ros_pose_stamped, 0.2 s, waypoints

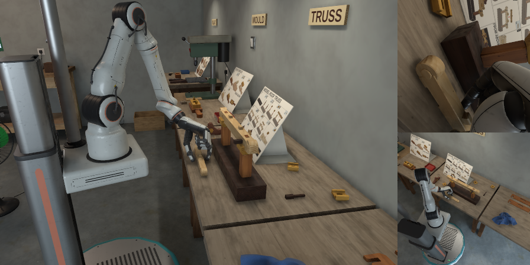R 448 10 27, -16 -55 -82, 96 -26 0, 25, tips 22 34 176, 22 99 178, 9 61 101, -14 58 91, -31 56 82. Base. Camera -18 -1046 592, 37 86 -36, 91 -41 -2
pose: {position: {x: 0.4483, y: 0.0104, z: 0.0269}, orientation: {x: 0.757, y: 0.579, z: -0.242, w: 0.182}}
gripper: {position: 0.0248}
thumb: {thumb_x: 0.0217, thumb_y: 0.0341, thumb_z: 0.1762}
index: {index_x: 0.0219, index_y: 0.0993, index_z: 0.1777}
middle: {middle_x: 0.0090, middle_y: 0.0612, middle_z: 0.1012}
ring: {ring_x: -0.0139, ring_y: 0.0577, ring_z: 0.0908}
little: {little_x: -0.0305, little_y: 0.0561, little_z: 0.0819}
base: {forward: 0.0000, left: 0.0000, turn_left: 0.000}

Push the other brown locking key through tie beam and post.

pose: {position: {x: 0.4483, y: 0.0105, z: 0.0271}, orientation: {x: 0.757, y: 0.579, z: -0.242, w: 0.182}}
thumb: {thumb_x: 0.0219, thumb_y: 0.0346, thumb_z: 0.1762}
index: {index_x: 0.0218, index_y: 0.0980, index_z: 0.1776}
middle: {middle_x: 0.0088, middle_y: 0.0613, middle_z: 0.1038}
ring: {ring_x: -0.0139, ring_y: 0.0577, ring_z: 0.0938}
little: {little_x: -0.0304, little_y: 0.0556, little_z: 0.0840}
base: {forward: 0.0000, left: 0.0002, turn_left: 0.000}
